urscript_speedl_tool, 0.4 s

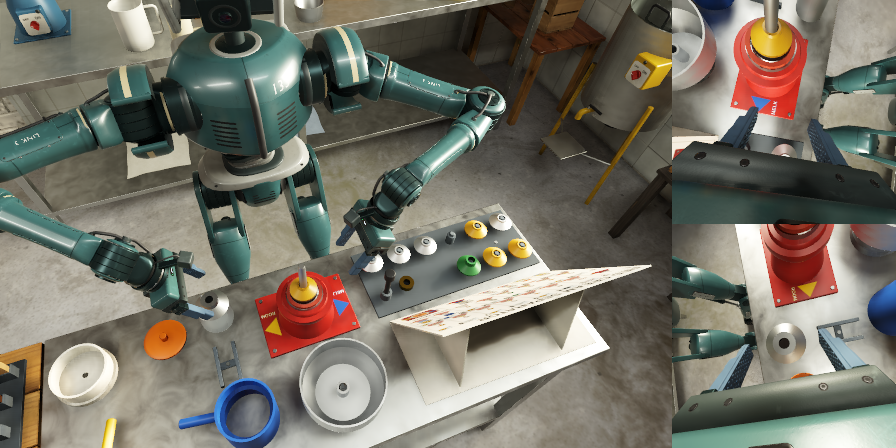R -273 806 428, 47 87 17, 34 0 -94, 92. L 32 799 519, -46 87 -17, -34 0 94, 70. Base. Camera 926, 0 80 60, 100 -1 0

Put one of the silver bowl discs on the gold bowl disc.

speedl(in_tool([0.000, 0.000, 0.000, 0.00, 0.00, 0.00]), a=5) # right
rq_move(42) # right
speedl(in_tool([-0.188, 0.059, 0.010, 0.00, 0.00, 0.00]), a=5) # left
rq_move(93) # left
set_base([0.000, 0.000, 0.000])
